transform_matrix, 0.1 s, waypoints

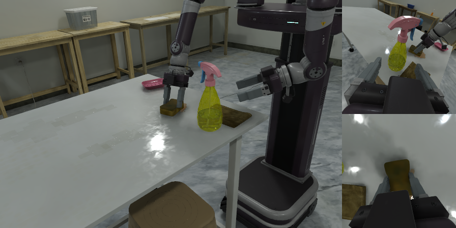R 524 -209 32, 33 10 -94, 30 -95 0, 53. L 467 82 150, 58 -73 -36, -78 -63 1, 94. Camera 1193 587 506, -57 -69 -45, -75 66 -5
right matrix: 0.893 0.302 0.335 0.524 0.284 -0.953 0.103 -0.209 0.350 0.003 -0.937 0.032; gripper: 0.053
left matrix: 0.235 -0.776 0.585 0.467 -0.270 -0.630 -0.728 0.082 0.934 0.013 -0.358 0.150; gripper: 0.094

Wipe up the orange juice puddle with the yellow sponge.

right matrix: 0.891 0.306 0.334 0.504 0.289 -0.952 0.101 -0.189 0.349 0.006 -0.937 0.030; gripper: 0.052
left matrix: 0.242 -0.775 0.584 0.467 -0.276 -0.632 -0.724 0.082 0.930 0.014 -0.366 0.150
